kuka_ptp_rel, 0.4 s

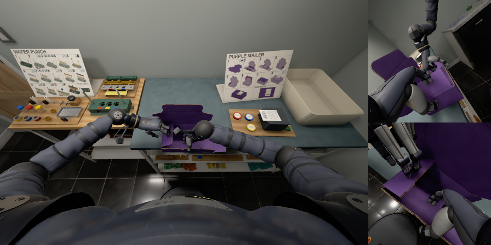R joints 36 29 -71 111 35 -78 69, 376 -15 912, -40 16 -90, 91 16 -38, 63, tips 15 7 124, 24 86 125, 6 85 124, -9 40 66, -21 39 59. L joints 26 49 -48 103 104 -54 -69, 415 112 972, 1 -35 -94, -2 94 -35, 49, tips 15 -14 124, 24 -78 125, 6 -79 126, -10 -40 66, -21 -39 60. Torso joints 849. Base. Head 0 57. Camera 116 -1 1547, 55 0 -84, 0 -100 0

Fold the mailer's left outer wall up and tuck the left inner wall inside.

R: GRIP(73.2)
L: PTP_REL {A1 -0.87, A2 -0.26, A3 0.65, A4 -0.68, A5 1.21, A6 0.09, A7 -1.83}
L: GRIP(48.6)
L: SET_thumb({thumb_x -0.1, thumb_y -1.9, thumb_z 0.0})
L: SET_index({index_x -0.4, index_y 1.0, index_z -0.4})
L: SET_middle({middle_x 0.0, middle_y 1.2, middle_z -1.5})
